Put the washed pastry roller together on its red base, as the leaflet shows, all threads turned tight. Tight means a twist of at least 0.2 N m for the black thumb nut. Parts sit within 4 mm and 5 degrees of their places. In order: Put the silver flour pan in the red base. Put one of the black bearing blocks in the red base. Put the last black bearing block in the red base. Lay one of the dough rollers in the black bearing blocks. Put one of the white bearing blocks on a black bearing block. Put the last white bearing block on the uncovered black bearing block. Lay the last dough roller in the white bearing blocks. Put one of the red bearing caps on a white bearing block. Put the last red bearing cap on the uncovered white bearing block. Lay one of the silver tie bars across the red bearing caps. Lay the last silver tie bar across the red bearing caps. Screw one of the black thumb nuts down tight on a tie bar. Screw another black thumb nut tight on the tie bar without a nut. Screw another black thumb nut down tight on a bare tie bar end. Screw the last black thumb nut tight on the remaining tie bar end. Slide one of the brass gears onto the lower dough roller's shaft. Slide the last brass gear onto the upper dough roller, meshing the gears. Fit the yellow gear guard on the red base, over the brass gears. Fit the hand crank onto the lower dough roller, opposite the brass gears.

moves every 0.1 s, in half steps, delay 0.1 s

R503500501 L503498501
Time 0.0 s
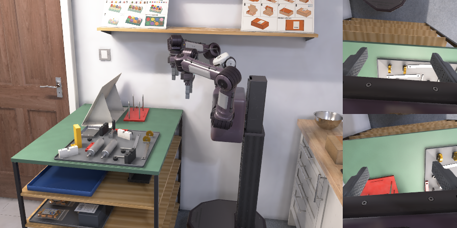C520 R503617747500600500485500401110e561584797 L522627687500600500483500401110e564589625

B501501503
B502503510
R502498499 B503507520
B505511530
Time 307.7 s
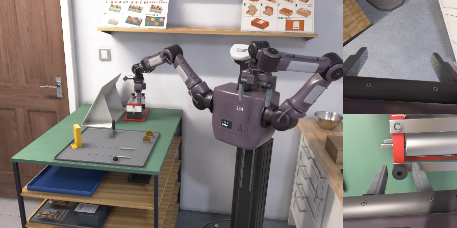C520 R445665774501600500489500599042e499577712 L584604582500600500574500433110e659566585

R502498499498398501500
R504500499500408500500
R502498499501444502500
R504498501498482501500
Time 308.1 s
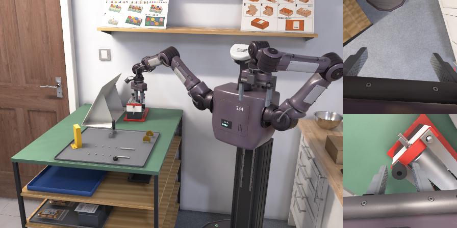C520 R445665774501600500423500564042e495580711 L584604582500600500574500433110e659566585

R504498501
R503498501500500500460
R502498499500500500460
R502498499500502500460
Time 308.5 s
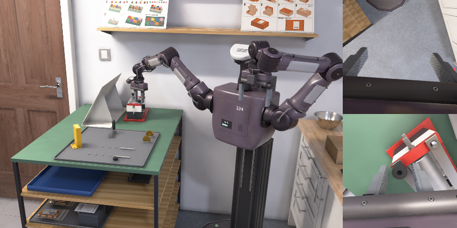C520 R445665774500600500418500557042e495580711 L584604582500600500574500433110e659566585

hold
R504498501500500500468
R503498501
R503498501501506502500
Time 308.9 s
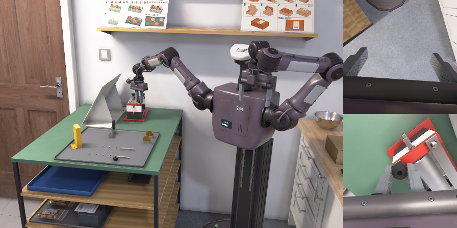C520 R445665774501600500418501558024e495580711 L584604582500600500574500433110e659566585

R503498501501544502500
R503498501500582500500
R503498501500598500500
R503498501502602499500
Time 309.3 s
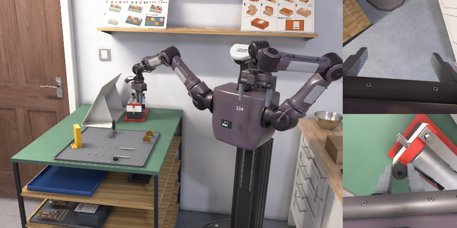C520 R445665774500600499441501581024e497579712 L584604582500600500574500433110e659566585

R503498501502602499500
R503498501503600501500
R503498501503600501500
R503498501502602499500
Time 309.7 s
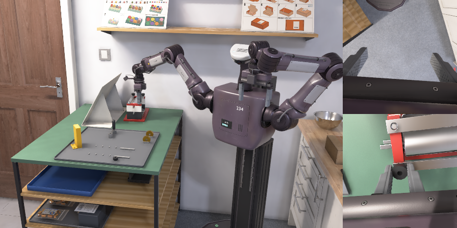C520 R445665774500600499516501599024e501576713 L584604582500600500574500433110e659566585

R503498501502602499500
R503498501502600499500
R503498501502600499500
R503498501502602499500
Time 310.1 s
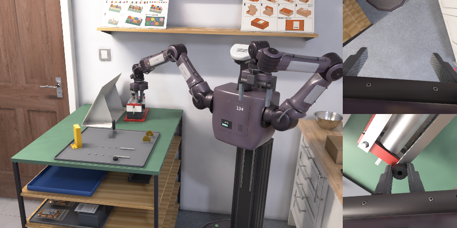C520 R445665773500600499581500558024e506574716 L584604582500600500574500433110e659566585

R503498501502602499500
R503498501502600499500
R503498501500600500500
R503498501500602500500e503508514
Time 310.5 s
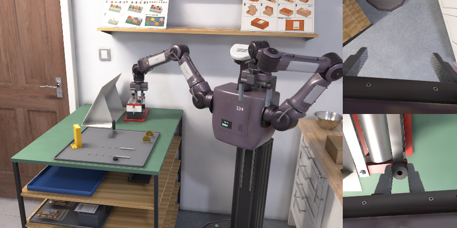C520 R445665773500600500599500484024e509575720 L584604582500600500574500433110e659566585

R503498501500602500500
R503498501500600500500
R503498501500600500500
R503498501500600500500
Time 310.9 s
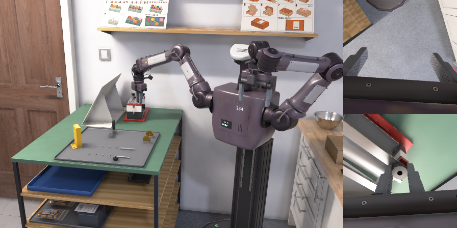C520 R445665774500600500558500419024e510577724 L584604582500600500574500433110e659566585

R503498501500602500500
R504498501500602500500
R504498501500600500500
R504498501500600500500e497518516
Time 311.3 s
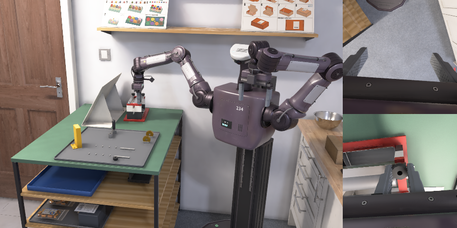C520 R445665774500600500484500401024e511581729 L584604582500600500574500433110e659566585

R504498501500602500500
R504498501500602500500
R504498501500600500500
R504498501500594500500
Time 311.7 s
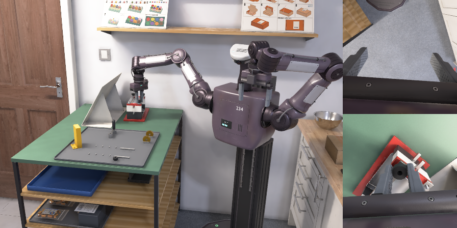C520 R445665774500600500419500442024e511585734 L584604582500600500574500433110e660566585

R504498501500558500500
hold
R504498499500502500500
hold
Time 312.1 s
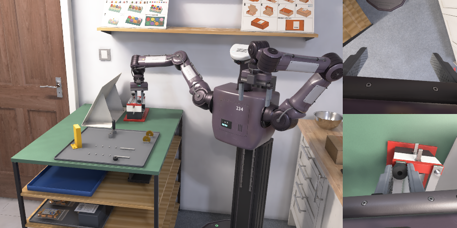C520 R445665774500600500401500483024e511589736 L584604582500600500574500433110e660566585

hold
R504498501500498500518
hold
hold
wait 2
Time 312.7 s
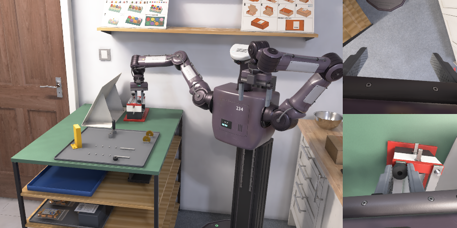C520 R445665774500600500401500484036e511589736 L584604582500600500574500433110e660566585

hold
R499500498500492500500
R499500498500456500500e496486487
R502498499500418500500
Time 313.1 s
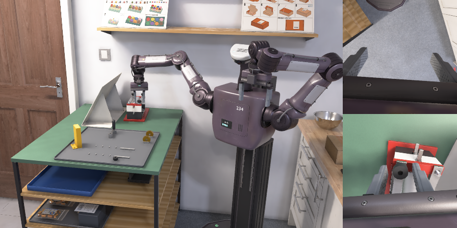C520 R445665774500600500403500476042e511589736 L584604582500600500574500433110e659566585

R504496501500402500500
R504496501500398500500
R504498501500398500500
R503498501498398501500
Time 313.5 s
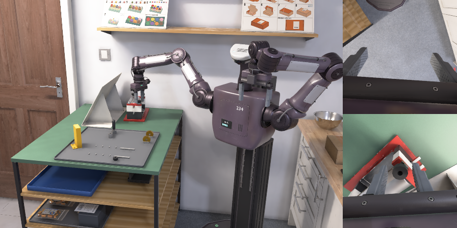C520 R445665774501600500445501416042e511584732 L584604582500600500574500433110e659566585

R502500499498398501500
R503498501501400502500e498478475
R502498499501400502500
R504496499500400500500
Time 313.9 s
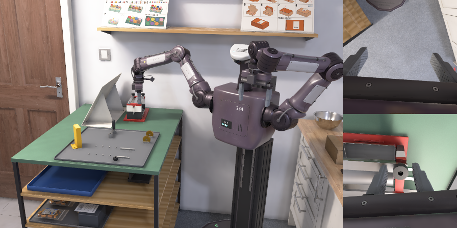C520 R445666774500600500521500402042e510579727 L584604582500600500574500433110e659566585

R504498501500400500500
R503498501498398501500
R503498501498398501500
R503498501501400502500
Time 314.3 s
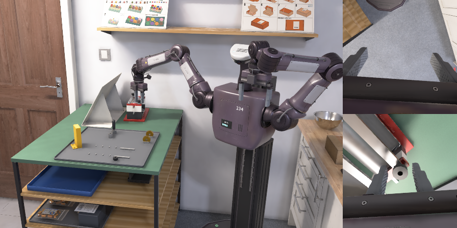C520 R445665774501600500584499446042e509576722 L584604582500600500574500433110e659566585

R502498499501400502500
R504498499500400500500
R504498501500400500500
R503498501498398501500
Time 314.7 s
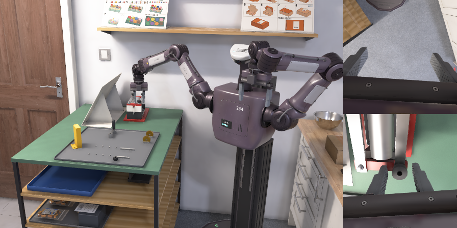C520 R445665774501600500595499530042e506575717 L584604582500600500574500433110e659566585

R503498501498398501500
R503498501501400502500
R502498499501400502500
R502498499500400500500e477508487
